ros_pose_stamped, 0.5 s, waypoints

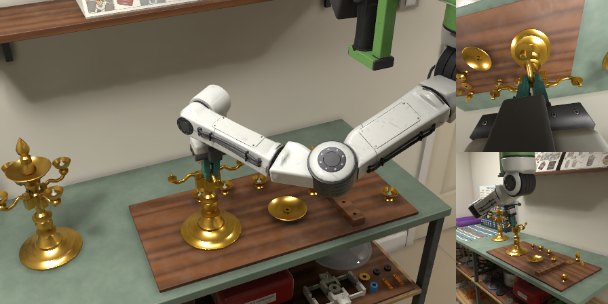R 623 505 239, 18 0 -98, 1 100 0, 13. Base. Camera -475 847 1035, 79 -28 -54, -36 -93 -4
pose: {position: {x: 0.6229, y: 0.5051, z: 0.2390}, orientation: {x: 0.005, y: 0.996, z: -0.001, w: 0.092}}
gripper: {position: 0.0131}
base: {forward: 0.0000, left: 0.0000, turn_left: 0.000}

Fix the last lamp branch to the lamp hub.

pose: {position: {x: 0.6233, y: 0.5053, z: 0.2237}, orientation: {x: 0.005, y: 0.996, z: 0.000, w: 0.092}}
gripper: {position: 0.0001}
